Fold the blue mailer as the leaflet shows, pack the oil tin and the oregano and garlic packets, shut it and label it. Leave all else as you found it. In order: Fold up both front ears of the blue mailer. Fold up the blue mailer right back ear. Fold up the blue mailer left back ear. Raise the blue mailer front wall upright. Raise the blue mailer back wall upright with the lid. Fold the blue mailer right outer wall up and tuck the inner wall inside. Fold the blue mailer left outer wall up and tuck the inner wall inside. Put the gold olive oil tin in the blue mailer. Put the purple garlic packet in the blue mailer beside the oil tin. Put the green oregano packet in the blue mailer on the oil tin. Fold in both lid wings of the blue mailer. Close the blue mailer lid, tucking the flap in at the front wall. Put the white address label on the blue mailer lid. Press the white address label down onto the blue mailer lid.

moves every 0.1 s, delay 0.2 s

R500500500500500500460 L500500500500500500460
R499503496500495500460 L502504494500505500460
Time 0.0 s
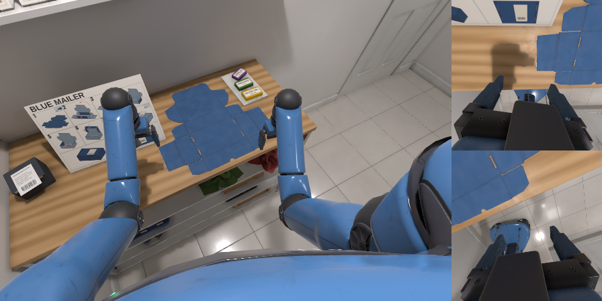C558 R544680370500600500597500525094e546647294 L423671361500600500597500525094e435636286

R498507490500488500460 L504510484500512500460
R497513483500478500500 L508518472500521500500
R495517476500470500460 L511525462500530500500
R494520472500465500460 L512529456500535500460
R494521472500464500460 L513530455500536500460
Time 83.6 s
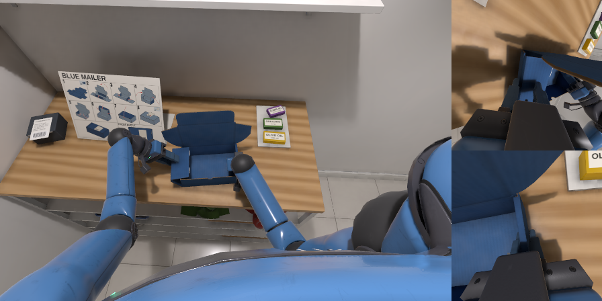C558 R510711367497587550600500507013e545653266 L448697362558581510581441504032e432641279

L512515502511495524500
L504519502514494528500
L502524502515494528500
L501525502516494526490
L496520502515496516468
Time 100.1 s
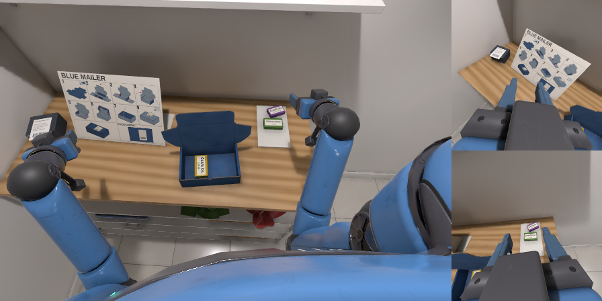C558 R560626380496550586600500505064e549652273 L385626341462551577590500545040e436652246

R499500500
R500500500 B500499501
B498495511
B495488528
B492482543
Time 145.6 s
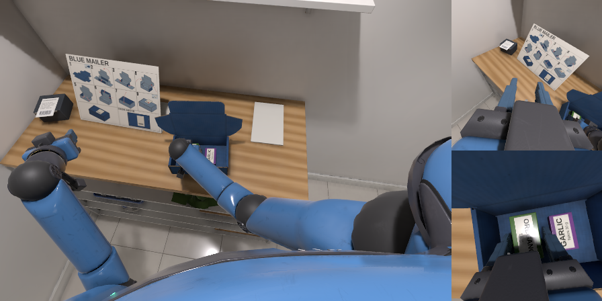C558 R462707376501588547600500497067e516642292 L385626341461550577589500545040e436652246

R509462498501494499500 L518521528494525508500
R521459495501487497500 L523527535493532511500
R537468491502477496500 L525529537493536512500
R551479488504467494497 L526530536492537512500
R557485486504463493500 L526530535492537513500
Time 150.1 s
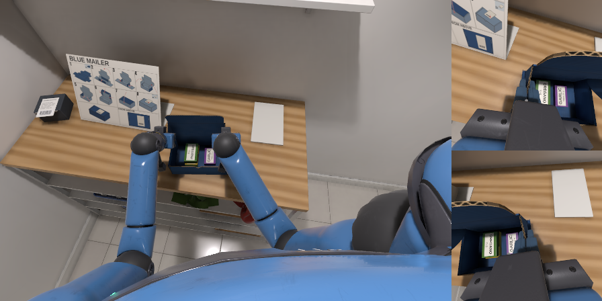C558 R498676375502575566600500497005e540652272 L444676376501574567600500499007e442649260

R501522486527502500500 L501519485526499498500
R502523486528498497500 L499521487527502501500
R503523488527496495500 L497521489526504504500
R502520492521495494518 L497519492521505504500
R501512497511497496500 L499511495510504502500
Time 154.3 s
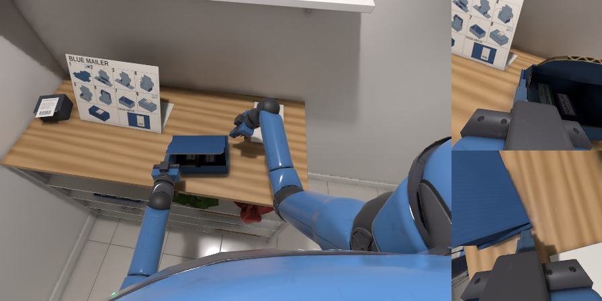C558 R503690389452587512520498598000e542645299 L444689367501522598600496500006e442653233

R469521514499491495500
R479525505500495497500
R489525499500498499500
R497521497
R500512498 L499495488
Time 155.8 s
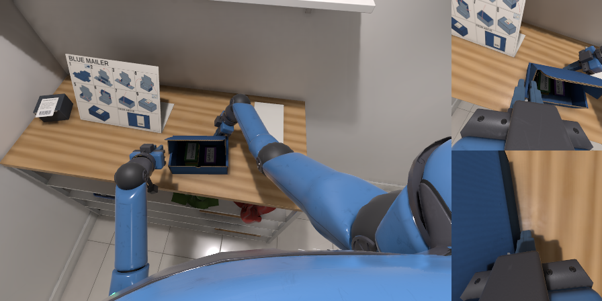C558 R487706396459591499500501600000e531627322 L438665356501568574600500499012e442653236

L544475501486500500500
L556487507491499500500
L561491509493499500500
L560491509494500500500
L557494508496500500500
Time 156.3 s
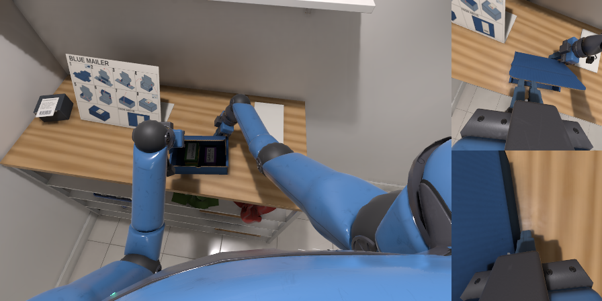C558 R487706396459591500500500600000e531627322 L460650356500585552600500500012e447649260

L550497506497500499500
L537499504
L523499503
L510500502
hold
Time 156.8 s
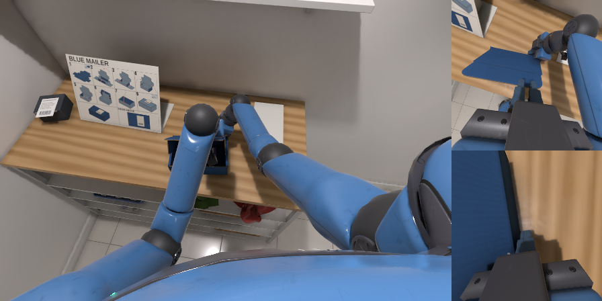C558 R487706396459591500500500600000e530627322 L486648359500588547600500500012e458643272

hold
hold
hold
R500499500
hold
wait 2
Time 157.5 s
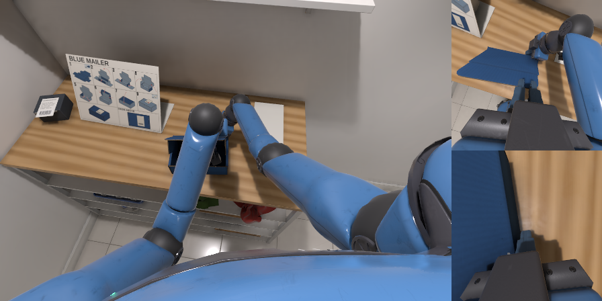C558 R487706396459591500500500600000e531627323 L487648360500588547600500500012e460643273

R500500498 L500509498502501501500
R501501496500501500500 L499517497504501501500
R501501496 L499516498503501500500
R500501497 L500511498
L500511494501500500500
L500515491502500500500
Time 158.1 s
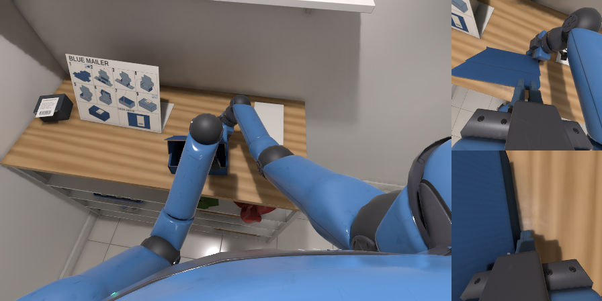C558 R488706395459591500501501600000e531629321 L487654359500586550600500499012e458645268

L500519490505500500500
L499520489508500500500
L499523491509500500500
L499526495510500500500
L499530500512500501500
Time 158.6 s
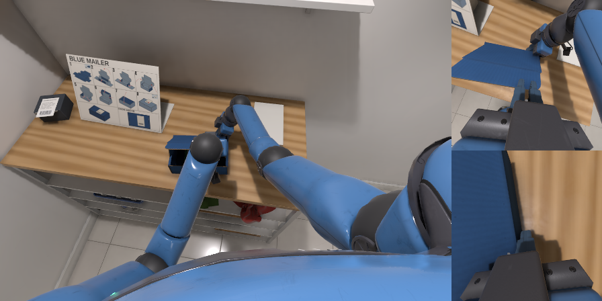C558 R487706395458591500501500600000e531629322 L487661354501583556600500499012e454649258

R500504497 L499534505513500501500
R500506498 L500535509511500500500
R500509498 L500533509508500500500
R500509498 L500529509505500500500
R500509498 L500525509
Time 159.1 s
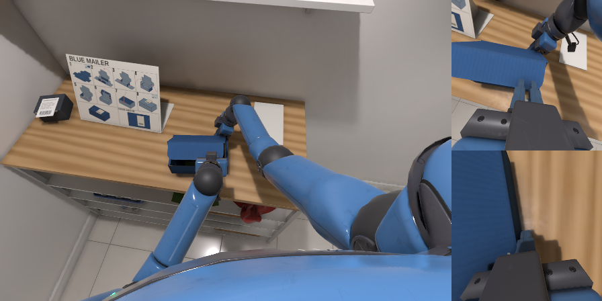C558 R487706395458591501502500600000e531629322 L487675352501570571600500499012e447652243

R500511498 L500522508
R500511498 L500518506
R500509498 L500511504
R499507498
R499506498
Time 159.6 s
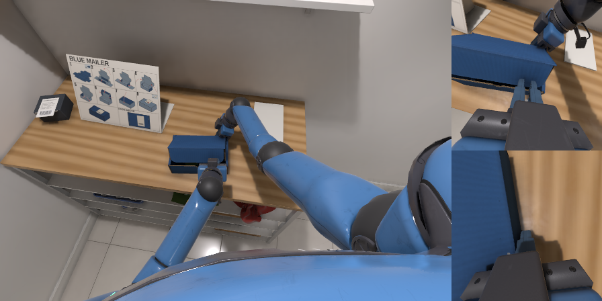C558 R488709396459591500501501600000e530626324 L487689356501567575600500499012e446652243

hold
hold
R499507498501501500500 L499503500
R499508498501502500500 L498506499500501500500
R499509499503501500500 L498505500
R499510501507501500500
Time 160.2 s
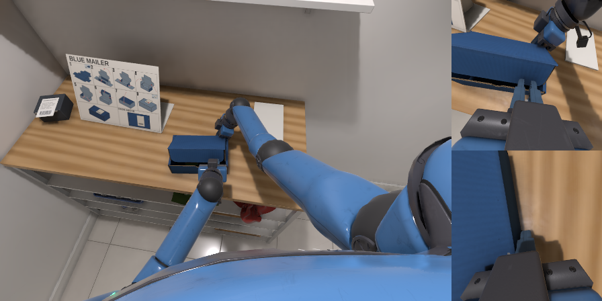C558 R488710396459591500501501600000e530626324 L487690355501567575600500499012e446652243

R499509503510501500500 L499501500
R499507504511501500500 L500501498
R499507505511500500500 L500500495
R499507504511500500500 L499497492499500500500
R499506503508501500500 L497484495497500500500
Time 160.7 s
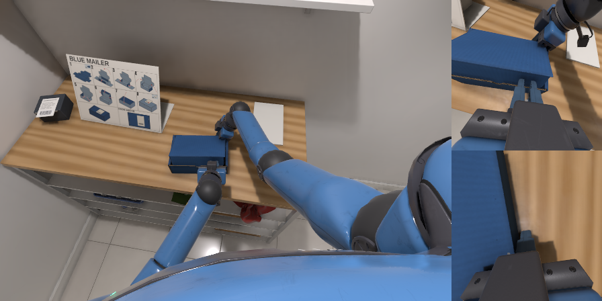C558 R488711397460591510502490599000e531631319 L486692355502566575600500498012e446652242

L496473503493500500500
L492479521483500501500
L487491535476500501500
L484504527481500500500
L483516509490500500500
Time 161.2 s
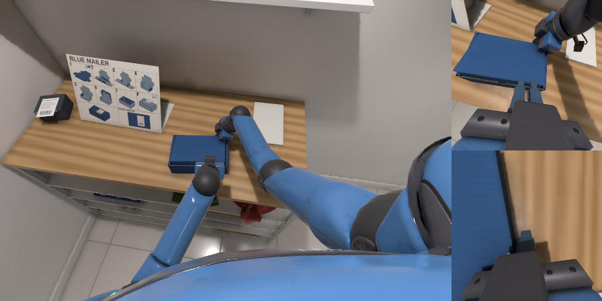C558 R488711399460590519502481598000e532635315 L485683356501576566600501498012e448652247

L488522498
R498504499501500501500 L496521495
R498497500498500501500 L499518496500500500500
R499490501495500501500 L500517498
R500490502 L500512500
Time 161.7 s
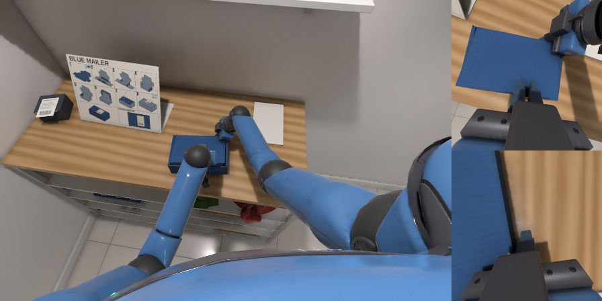C558 R488711398460590518502481598000e532635315 L478690361501586551600500497012e450650257

L500507500
hold
R500499500500500500500
hold
hold
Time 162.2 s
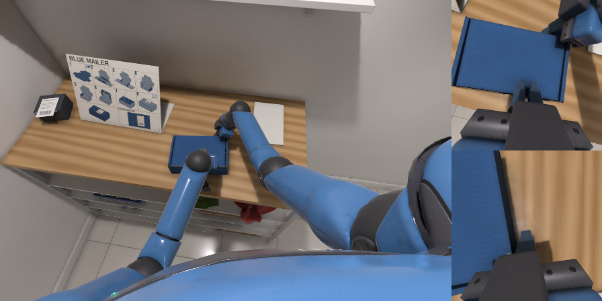C558 R488708398459590514502486599000e532633316 L478695360501586551600500497012e450650256

hold
hold
R505489498 L495491497499500501540
R511476496500501500540 L486482494499500502500
R519465492500503501500 L467484487499501505500
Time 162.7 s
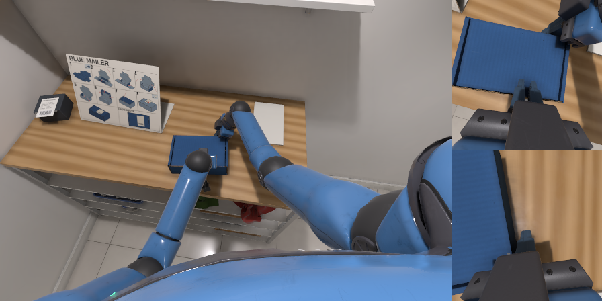C558 R488708398460590514502486599000e532633316 L478695360501586550600501497012e450650256

R527461487500506501500 L447493478498502509500
R534469481500517503500 L437498474498502511500
R539481477499529505500 L436499473497502511500
R542489474499534505500 L437500474497502511500
R544491474500535505500 L437500475498502512500
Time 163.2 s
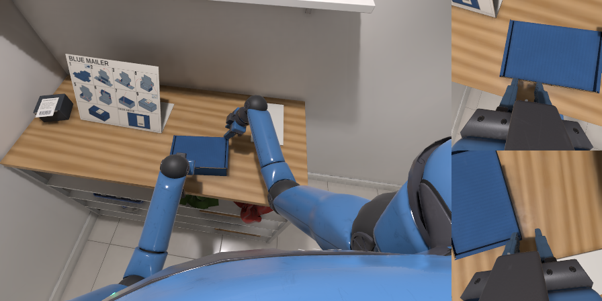C558 R502691391460589522522486597040e539642303 L454690350490587548599514494044e445652247

R545492474500535505500 L436501475498502512500
R545492474500535505500 L436500475497502511500
R546492473500536505500 L436500474497502511500
R546492473500536505500 L436500474497502512500
R546492473500535505500 L436500475498502512500
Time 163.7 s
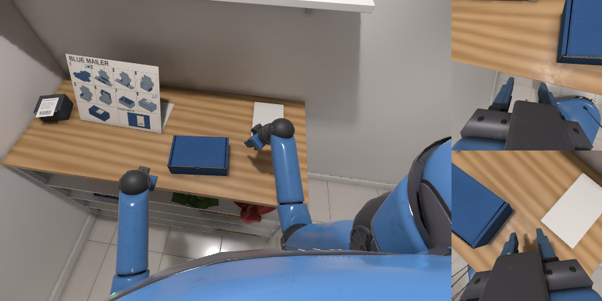C558 R526686377474586544578491563040e546652275 L419690337475586544594533489052e442653233

R545493474500534505500 L436499475498502512500
R536494479500527504500 L436499475497502512500
R525496485500519503500 L436499475497502512500
R513499493500510501500 L435500475497501512500
L435500475497501511500
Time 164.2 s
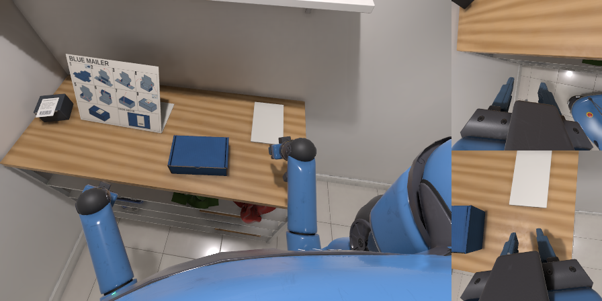C558 R548681364495584553599500510040e546652256 L385690323460581542584551483052e445652229

L436499475498502511500
L436498475498502512500
R500500499 L436498475497502512500
L436498475497502512500
L436499475497502512500
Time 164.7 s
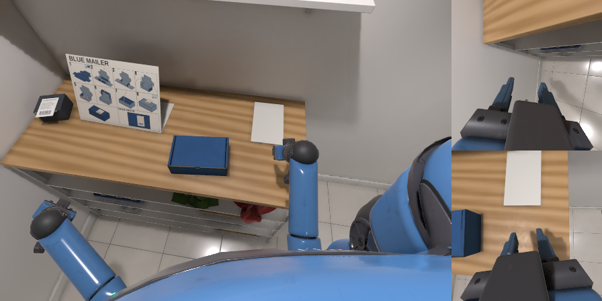C558 R550681362498584554600500505040e546652254 L350689309445574540572566477052e444653233

L436498475497501511500
L436498475498501511500
L436498475498502512500
L436498474497502511500
L436497474497502511500
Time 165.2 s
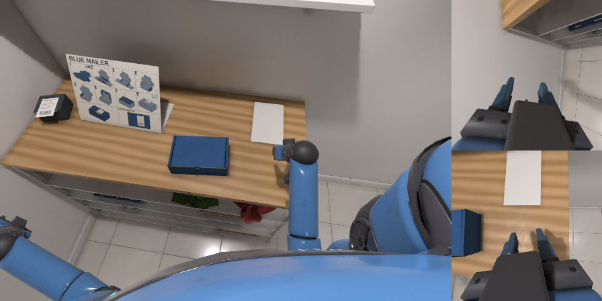C558 R550681362497584554600500505040e546652253 L316689296433563539556578471052e430652240

L436497475497502512500
L440498476497502511500
L452498480498501508500
L466498486499500506500
L483498493
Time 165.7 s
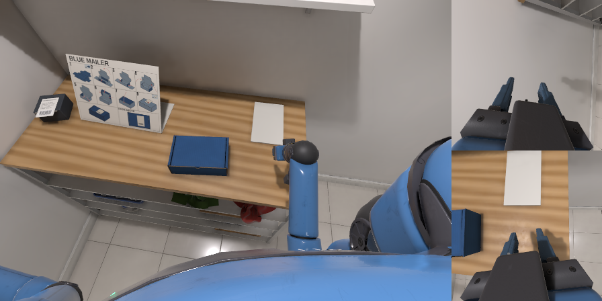C558 R550681362497584554600500505040e546652254 L283688283423550540538586465052e407645243

hold
hold
hold
hold
hold
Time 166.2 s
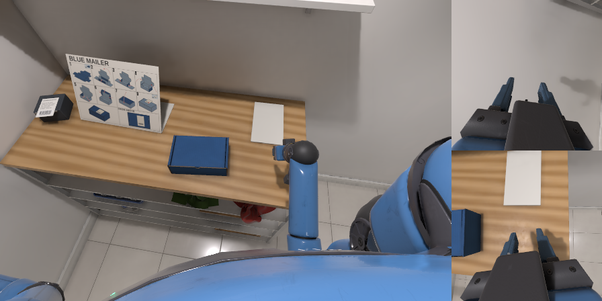C558 R550681362498584554600500505040e546652253 L276688280421548539535587464052e399641243

B500502497
B501508488
B503516475
B505524462
B507531451
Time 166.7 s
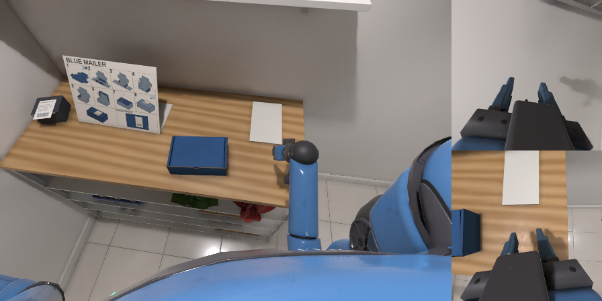C558 R550682362497584554600500505040e546652254 L276687280421547539535587464052e398641242

B508537442
B509541435
B510544430
B511546426
B512546425
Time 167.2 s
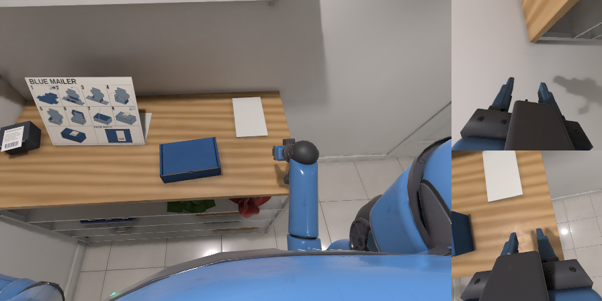C558 R550681362498584554600500505040e548652255 L276688280421548539535587464052e401641241

B511544428
B510542433
L500500500 B509537439
B507532448
B505526458
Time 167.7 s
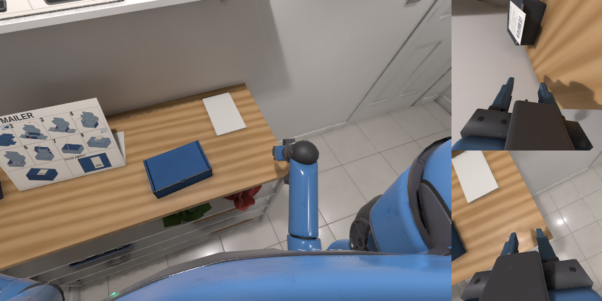C558 R551681362498584554600500505040e548652255 L276688280421548539535587464052e401641241

B503519470
B502510482
hold
hold
hold
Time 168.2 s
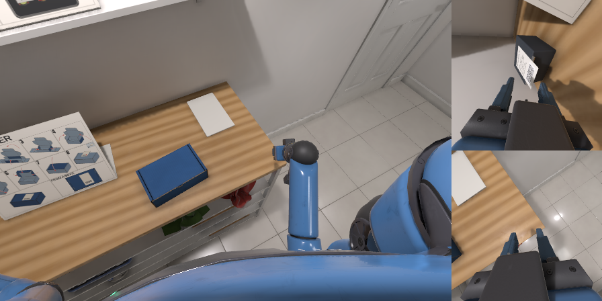C558 R551681362498584554600500505040e547652254 L276689280421548539535587464052e400641243

hold
hold
hold
L493505502
L488507505
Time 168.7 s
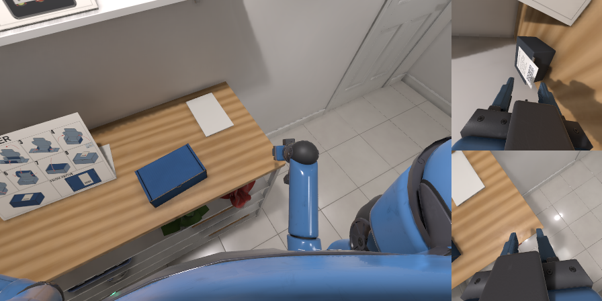C558 R550681362497584554600500505040e546652254 L276688280421548539535587464052e398641243

L483510508
L480512510
L483509507
L490506503
L496503501
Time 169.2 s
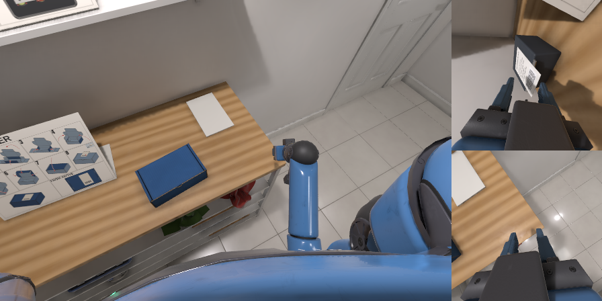C558 R550681362497584554600500505040e546652253 L268693284421547539535587465052e387633246

hold
hold
L501500500500500500460
L500500500500500500460
L500500500500500500460
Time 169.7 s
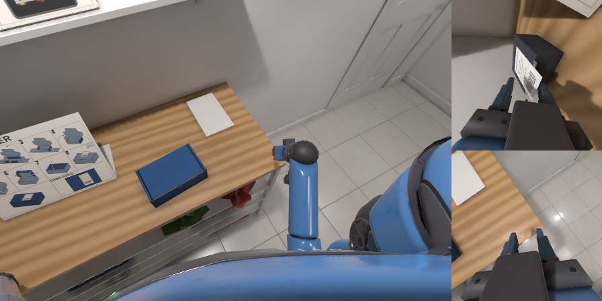C558 R550681362498584554600500505040e546652254 L266694284421548539535587464052e382628247

L500500500500500500460
L500500500500500500469
hold
hold
hold
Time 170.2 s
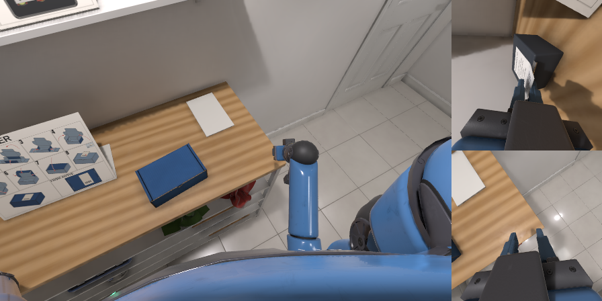C558 R550681362498584554600500505040e546652253 L266694284421548539535587464009e382628247

hold
hold
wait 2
L501500499
L502500499
hold
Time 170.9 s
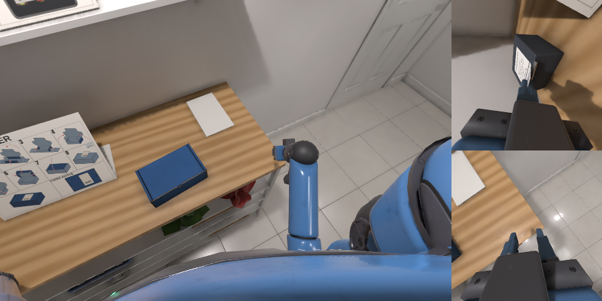C558 R550681362498584554600500505040e546652253 L266694284421547539535587464000e382628247

hold
L501491499
L502482498
L506472496
L511464493
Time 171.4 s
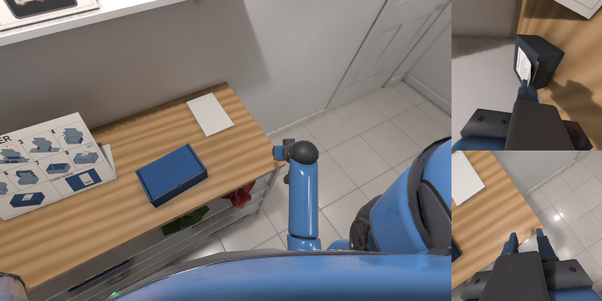C558 R550681362498584554600500505040e546652254 L267691284421548539535587464000e384630247

L516461492
L532467502
L548474514500501500500
L556481522500502500500
L558486525500503500500
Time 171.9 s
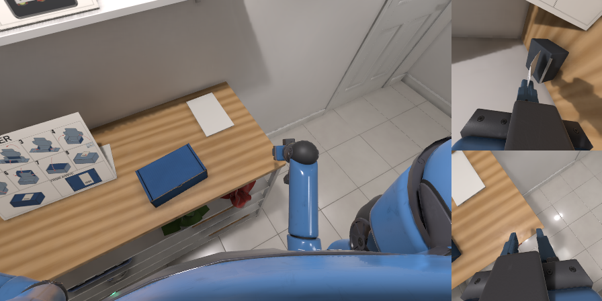C558 R550681362498584554600500505040e546652254 L279674283422548539535586464000e400642244

L560493526
L560498526501502501500
L560500526501503501500
L560502526500503500500
L560503526500503500500
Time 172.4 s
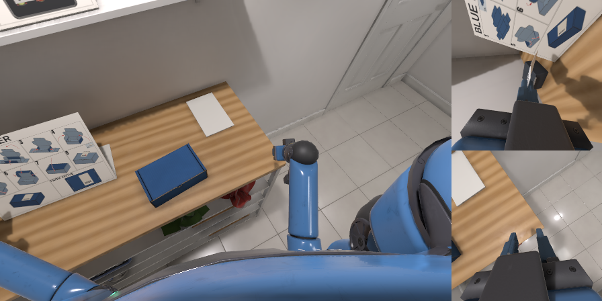C558 R550681362498584554600500505040e546652253 L311669295423548541534586463000e427651241

L560503526
L561503527501503500500
L561503527501503500500
L560503526500503500500
L560503526500503500500
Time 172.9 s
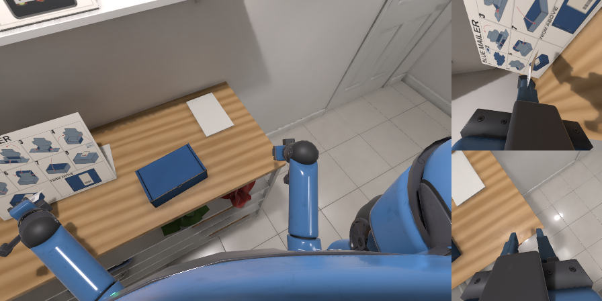C558 R550681362498584554600500505040e546652253 L344670308424548544533587462000e447652231

L560503526500503500500
L561504526500503499500
L561504527500503499500
L561504527500503500500
L561504527500503500500
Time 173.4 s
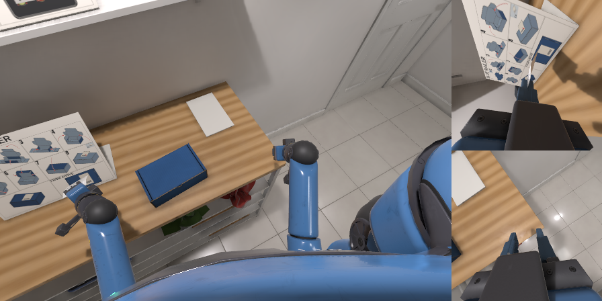C558 R550681362498584554600500505040e546652254 L377671322426548547531587461000e449651220

L562504526500503499500
L562504527500503499500
L562505527499503499500
L562504526499503499500
L562504526500503499500
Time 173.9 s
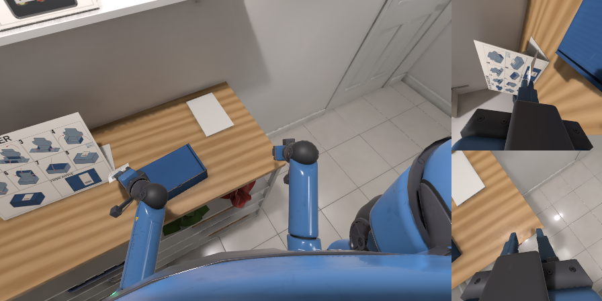C558 R550681362498584554600500505040e546652254 L409672335427547550529587460000e441652225

L562504526499503500500
L560504525499503500500
L549503520499503499500
L534502514
L517502507
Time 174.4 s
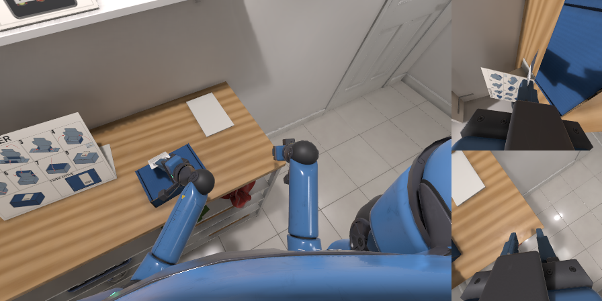C558 R550681362498584554600500505040e546652253 L441674348429547552528587459000e447652244

L505501502
hold
hold
hold
hold
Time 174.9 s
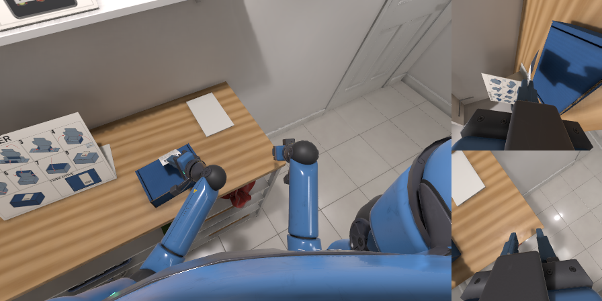C558 R550681362498584554600500505040e546652254 L448674350430548553528586458000e450651250

L502509498500501500500
L503517495
L502518495
L502516495
L505518493500500501500
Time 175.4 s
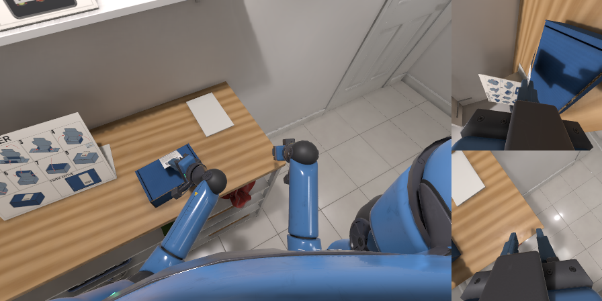C558 R550682362498584554600500505040e546652253 L449679349430548553528586458000e450651248

L507521491
L506520492
L504516493
L503513495
L501511497500500499516
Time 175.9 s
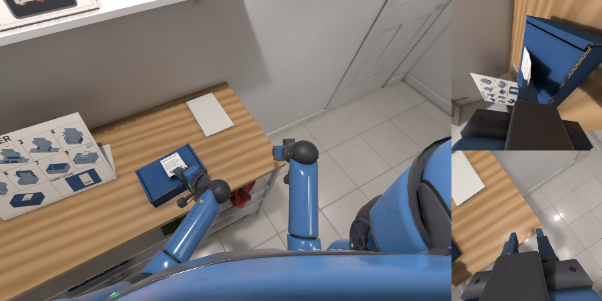C558 R550681362498584554600500505040e546652253 L451689345430547553527587458000e450651247

hold
L500500500
L499496502
L498494503
L498493502
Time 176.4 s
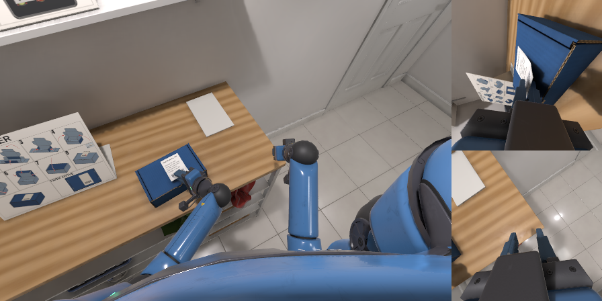C558 R550681362498584554600500505040e546652253 L452693344430548553527587458015e450652247

L499492501
L501494499
L502496497
L504497494
L506498491
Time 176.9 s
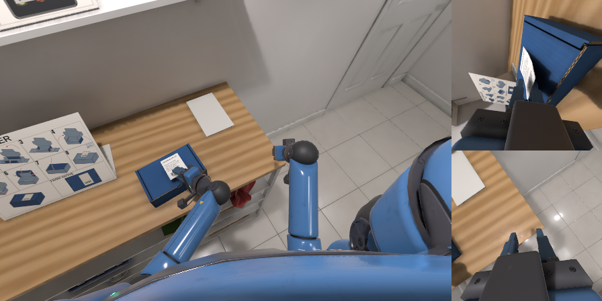C558 R550681362498584554600500505040e546652253 L451689345430548553528587458016e450652246

L508500488
L508500487
L508499487
L507498489
L504499494
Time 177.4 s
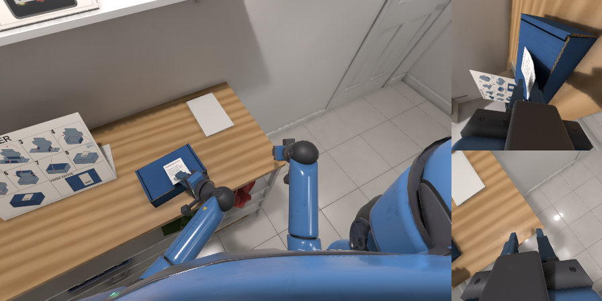C558 R550681362498584554600500505040e546652253 L455689339430548554527587458016e449652244

L501500498
hold
hold
hold
hold
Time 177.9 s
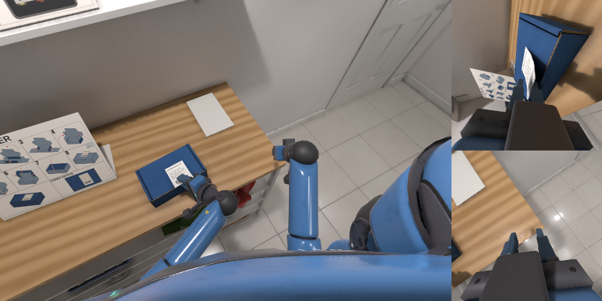C558 R550681362498584554600500505040e546652253 L457688337430548553527587458016e448652243

R488500502500493500460 L500500500500500500484
R474501504499484500500
R460503506498475499500
R450503508498468499500
R445503508497465500500
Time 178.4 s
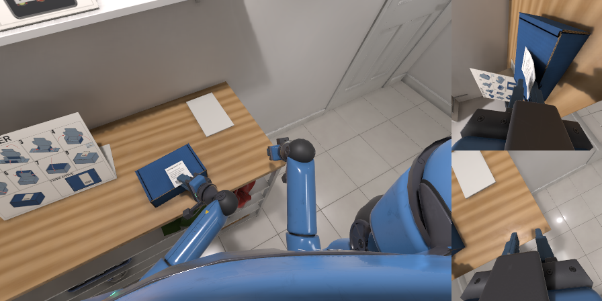C558 R543682363489585552598500521029e546652255 L456688337430548553527587458016e448652243

R445503507497464500500 L500498501
R445503506498464500500 L498488503
R446503506498464500500 L495478507
R447502506497464500500 L488476518
R447502505497464500500 L483479528
